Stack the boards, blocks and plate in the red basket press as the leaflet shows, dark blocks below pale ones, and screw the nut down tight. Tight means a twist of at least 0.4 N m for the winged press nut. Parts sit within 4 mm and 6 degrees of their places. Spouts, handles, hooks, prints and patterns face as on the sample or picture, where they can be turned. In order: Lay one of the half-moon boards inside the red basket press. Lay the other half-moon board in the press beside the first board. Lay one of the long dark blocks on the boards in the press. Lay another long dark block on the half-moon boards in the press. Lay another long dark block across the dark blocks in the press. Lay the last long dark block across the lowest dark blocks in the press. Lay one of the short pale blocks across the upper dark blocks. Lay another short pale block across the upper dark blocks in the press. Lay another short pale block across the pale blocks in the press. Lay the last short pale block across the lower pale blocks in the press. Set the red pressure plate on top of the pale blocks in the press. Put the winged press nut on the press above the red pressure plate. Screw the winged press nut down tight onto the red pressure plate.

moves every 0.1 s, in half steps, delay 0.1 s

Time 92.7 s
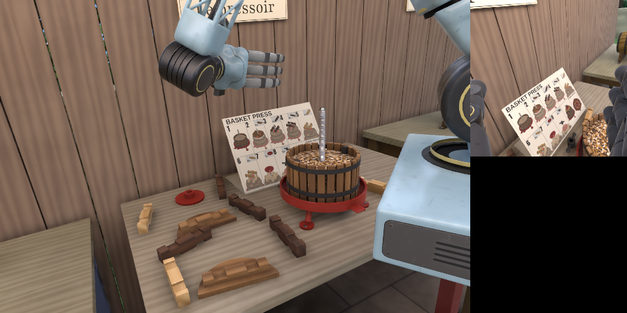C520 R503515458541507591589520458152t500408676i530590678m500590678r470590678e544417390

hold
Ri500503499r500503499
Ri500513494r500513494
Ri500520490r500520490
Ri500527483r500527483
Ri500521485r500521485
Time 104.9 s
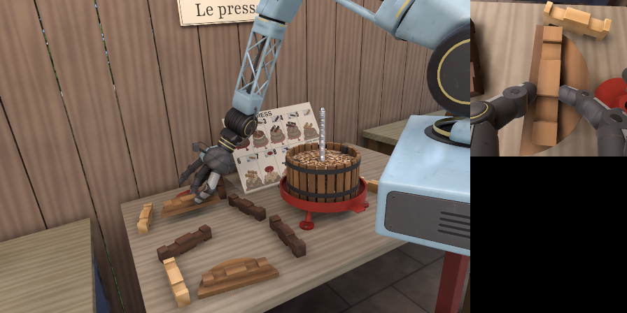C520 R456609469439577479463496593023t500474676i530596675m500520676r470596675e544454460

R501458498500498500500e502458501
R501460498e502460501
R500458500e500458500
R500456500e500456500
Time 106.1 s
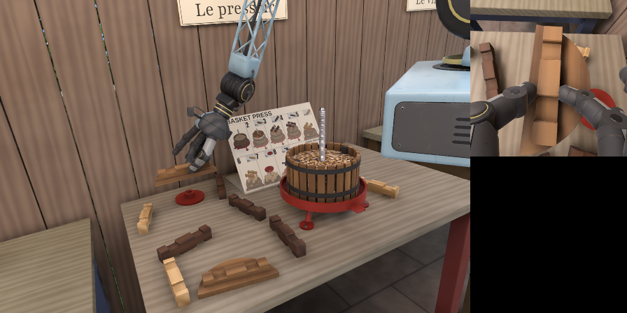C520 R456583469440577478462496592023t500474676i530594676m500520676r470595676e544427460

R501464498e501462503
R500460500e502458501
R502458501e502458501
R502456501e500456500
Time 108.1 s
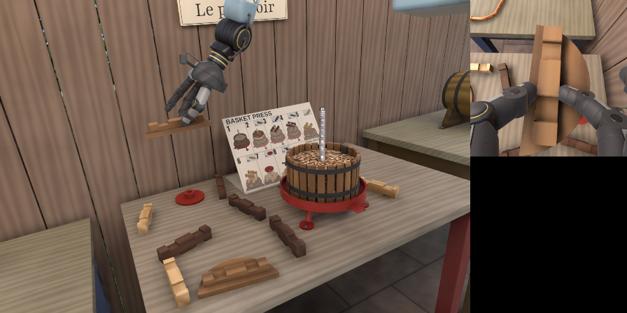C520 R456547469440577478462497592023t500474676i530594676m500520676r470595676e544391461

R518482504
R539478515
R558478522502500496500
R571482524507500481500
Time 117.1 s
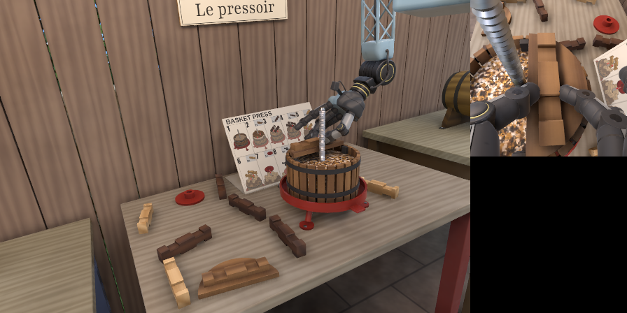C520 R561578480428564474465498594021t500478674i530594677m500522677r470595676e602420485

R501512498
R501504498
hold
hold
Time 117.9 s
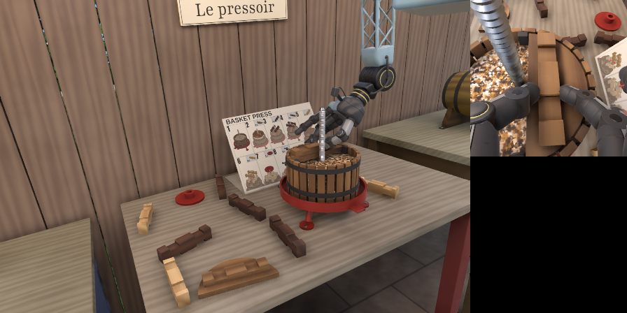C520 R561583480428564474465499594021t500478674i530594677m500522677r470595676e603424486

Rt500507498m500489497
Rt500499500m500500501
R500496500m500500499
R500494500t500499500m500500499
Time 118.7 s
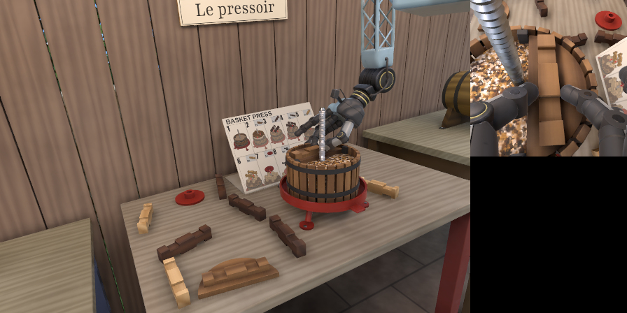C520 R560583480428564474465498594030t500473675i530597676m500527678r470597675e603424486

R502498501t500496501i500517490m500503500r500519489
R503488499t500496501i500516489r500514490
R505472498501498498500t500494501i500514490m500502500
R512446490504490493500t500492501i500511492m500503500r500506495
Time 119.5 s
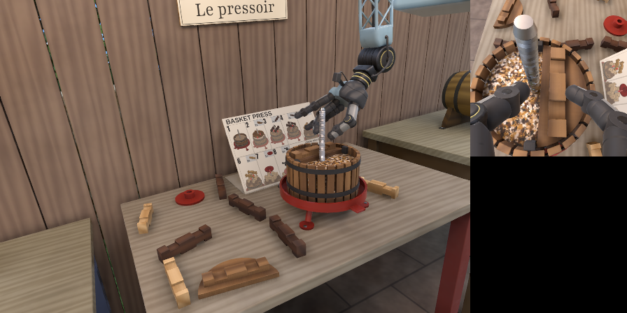C520 R562569474439573470453497588046t500463676i530622659m500532678r470616664e592402479

R450482448514470476500
R434482454516470477500r500505496
R420480458517472479500i500501499r500505495
R406476465516476481500r500504496e384448441
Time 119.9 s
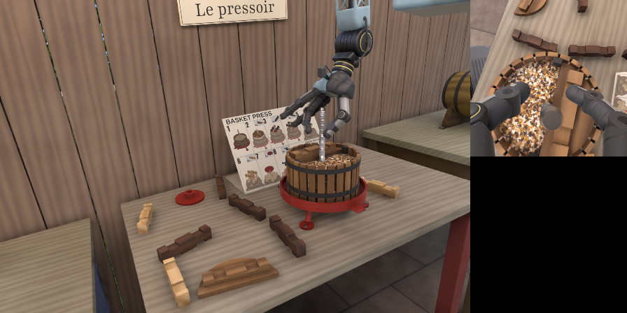C520 R551565464459585468435497576044t500465676i530625657m500532678r470621660e572390471

R400472468515480483500r500504496e383450433
R394472470511490487500r500503497e401458438
R394476470507500495500e425470448
R397482469502510501500e452482463
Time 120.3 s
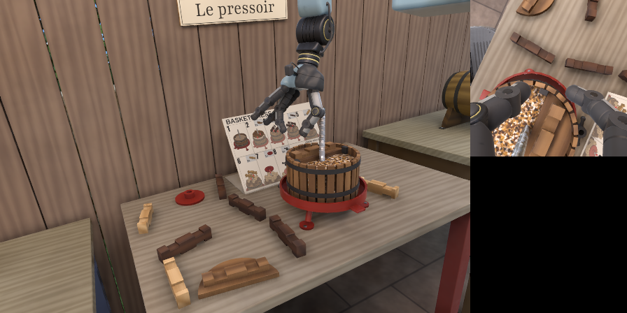C520 R529559457471592473427498568044t500465676i530625657m500532678r470620661e550381458

R401486465496518504500r500503497e476492481
R407494458493526510500r500503497e507504508
R420504454491530513500r500503497
R443512456490530515500r500507494
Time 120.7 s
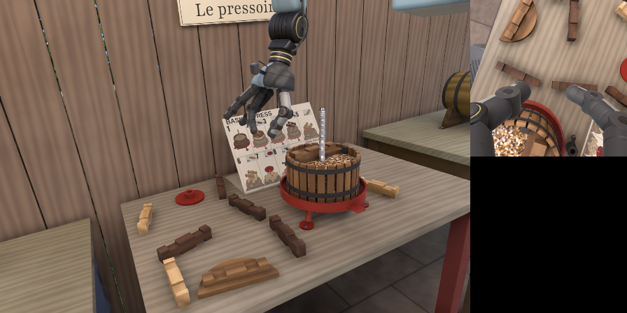C520 R506558447462589475440497580044t500465676i530625657m500532678r470617663e549382457

R463516462490526515500
R473520460493524514500r500508493e491538522
R477526457495526515500r500503497e443540498
R481532453494528517500e416550490
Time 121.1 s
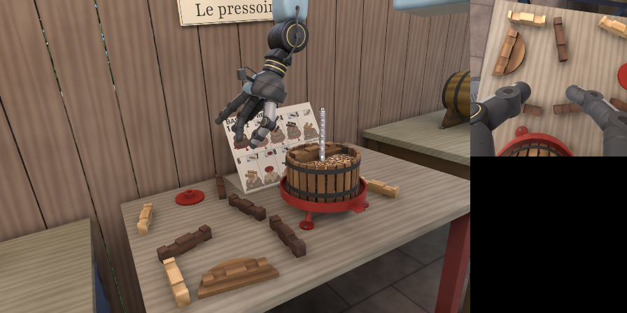C520 R498562438449583478457497590044t500465676i530625657m500532678r470625657e547390462

R489546441495526515500e413574495
R494560426497524514500e420600508
R498570419499516511500
R503574417500508504500
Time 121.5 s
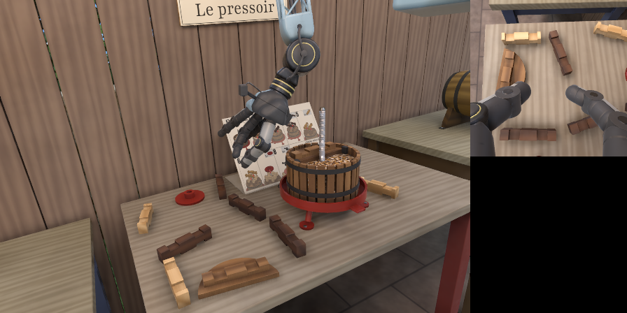C520 R496572425439577484472497596044t500465676i530625657m500532678r470625657e530409462

R507576419
R510578420e443614494
R510582425e451620491
R510584429e454624484
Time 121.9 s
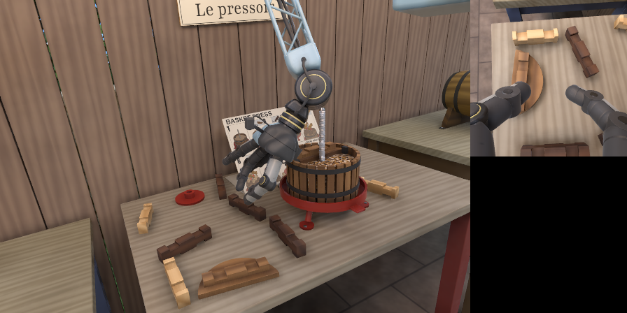C520 R498591406437577485473497596044t500465676i530625657m500532678r470625657e517434460

R506584438e461616481
R501580449
R496564467e484576488
R495542482
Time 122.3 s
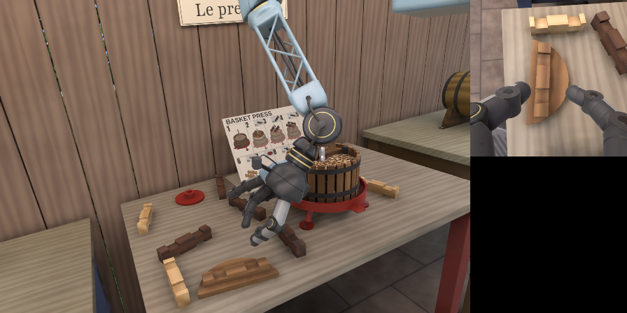C520 R498607395437577485473497596044t500465676i530625657m500532678r470625657e510456457

R496520496
R498508499
hold
hold
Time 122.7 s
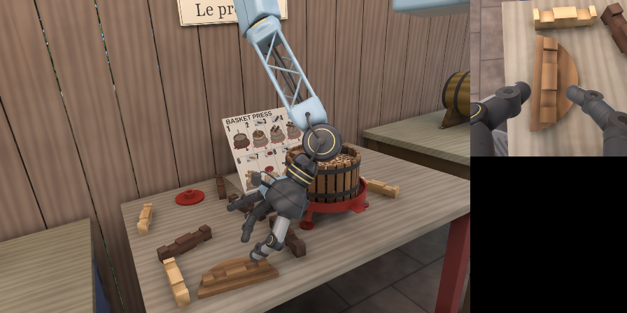C520 R497610394437577485474497596044t500465676i530625657m500532678r470625657e510459456

hold
hold
R490518502
R483536503
R482546500
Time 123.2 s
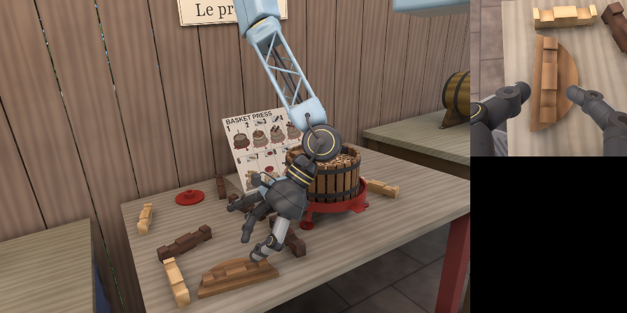C520 R495614395437577485474497596044t500465676i530625657m500532678r470625657e509461455

R486544497e497538492
R490538497e497534492
R494532499t500502500m500498500e498526495
R496522500t500506500m500495500e500520496
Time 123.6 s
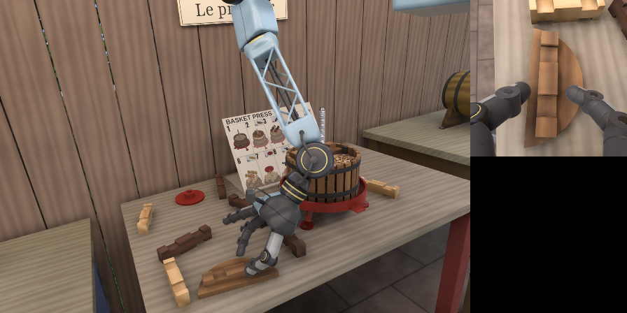C520 R493622394437577485474497596044t500465676i530625657m500532678r470625657e508469454

R497514501t500509500m500492500e501512498
Rt500511500m500490500e499506497
R500502500t500504499i500499501m500494499r500499501
Rt500513495i500494505m500481493r500494505
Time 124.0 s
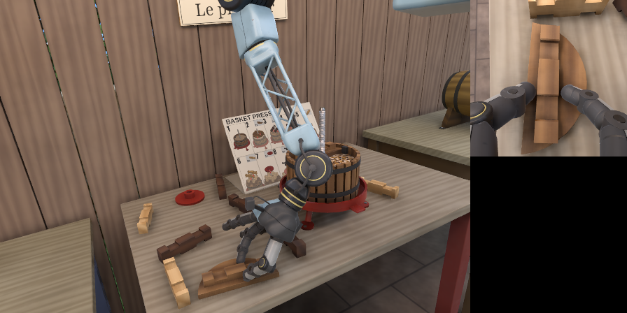C520 R493624394437577485474497596027t500474676i530625657m500524678r470625657e509470453

Rt500522490i500493506m500467484r500493506
Rt500529487i500492506m500459478r500492506
Ri500492506m500462480r500492506
Rt500528488i500492506m500461480r500492506
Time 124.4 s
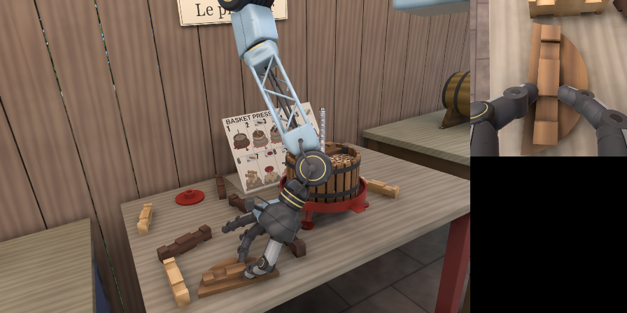C520 R493625394437577485474497596021t500476675i530617663m500520676r470617663e508470453

Ri500492505r500492505
R500496500i500492505r500492505
R500488500i500492505r500492505
R502476501502498501500i500492505r500492505
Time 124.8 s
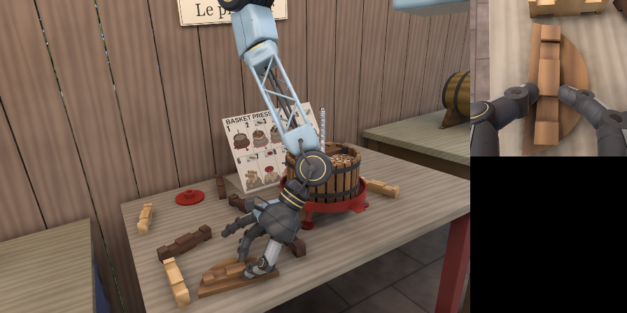C520 R492624395437577485474497596021t500476675i530606671m500521676r470606671e508469453

R511456505502492501500i500492505r500492505e502456510
R522438511499484502500i500493504r500493503e511436519
R532428520498468504500e519416525
R541430525496452503500
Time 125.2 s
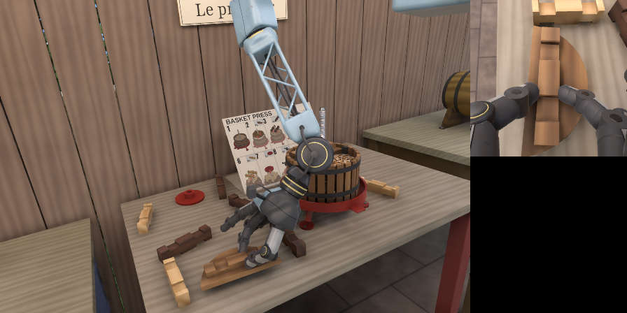C520 R496614396438576480465496594021t500476675i530598675m500521676r470597675e510456456

R541444525496446503500i500499500m500460479r500498501
R539456521496444503500
R535462520496444503500e495440488
R534464521496444503500i500498500e481446475
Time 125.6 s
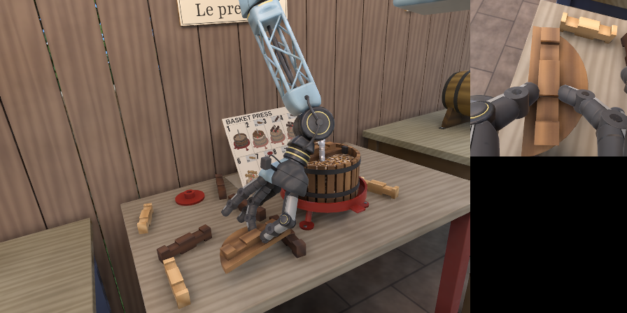C520 R504602400449574457432496573021t500476675i530596676m500521676r470595676e512440457

R533462519495442502500
R534460521496442500500
R536462522497442501500e461460452
R534464521497440501500
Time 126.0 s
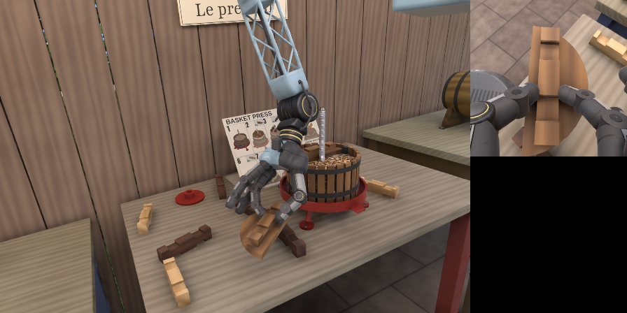C520 R514593405473573437406496535021t500477675i530594676m500521676r470594676e506430450

R533464519496440500500
R534464521496442498500
R536462522498442499500e453478432
R536464522498440499500e451482427
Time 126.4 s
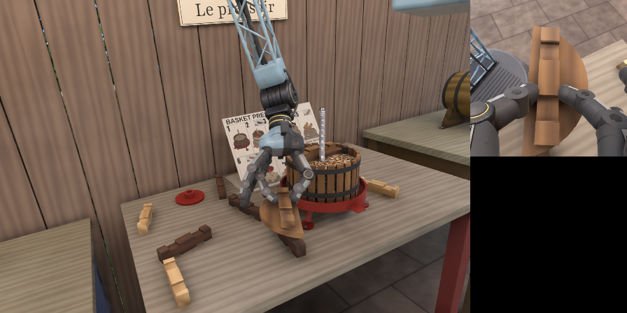C520 R522585409502572430400496493021t500476675i530594676m500521676r470594676e497424438

R536466522498440499500e455488429
R536468527499440497500
R538468528499440497500
R538470528501440498500e466490430
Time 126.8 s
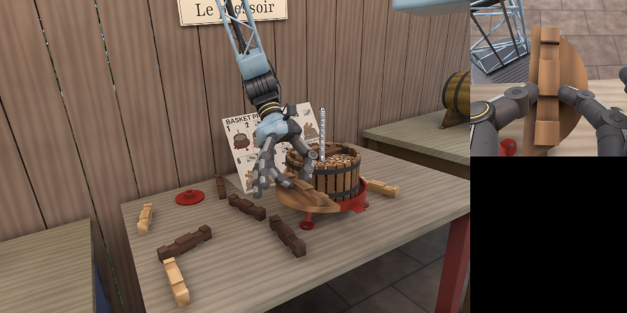C520 R530578415531571438413496452021t500476675i530594676m500521676r470594676e489420424

R537472529500440500500e466488425
R537474534500440500500
R538476536501442498500
R538480536503442499500
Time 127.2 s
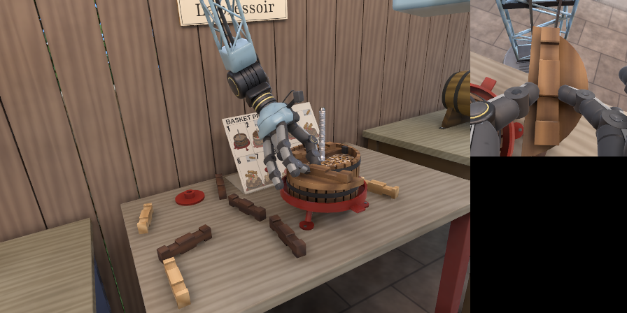C520 R539572422554572456441496420021t500477675i530594676m500521676r470594676e484416410

R537484538502440501500e476494428
R537486543502440501500e477496429
R536488545502440501500e481498435
R535490546501440503500e483500440
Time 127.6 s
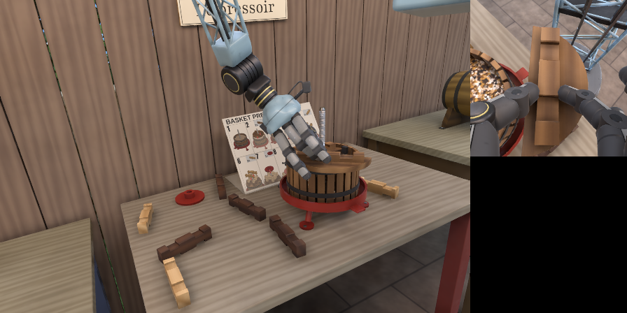C520 R547569431566573483480496402021t500477675i530594676m500521676r470594676e480415397

R535494546501440503500
R534498548501440503500
R532504556501444503500
R531510564500448504500
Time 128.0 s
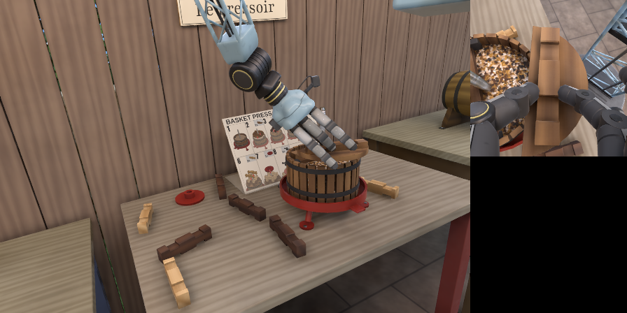C520 R553569441565575508517496402021t500477675i530594676m500521676r470594676e477416389

R524516561501458503500
R514520549501472503500
R504520533500484500500
R501516521
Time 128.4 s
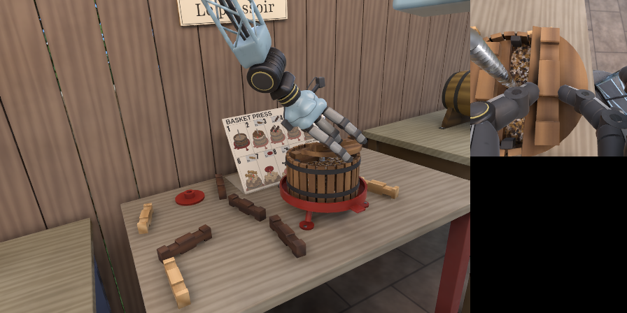C520 R557572453559577524542496409021t500477675i530594676m500521676r470594676e476422391

R499508511
hold
R500500500
hold
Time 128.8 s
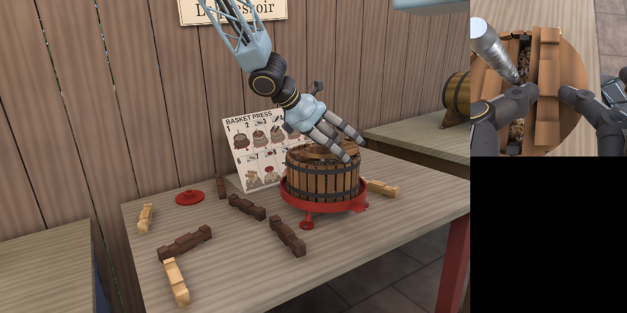C520 R557574455559576525543496410021t500477675i530594676m500521676r470594676e475424391

R500500500
R495506502503500499500
R488514505508500497500
R489518504
R495520502505500498500
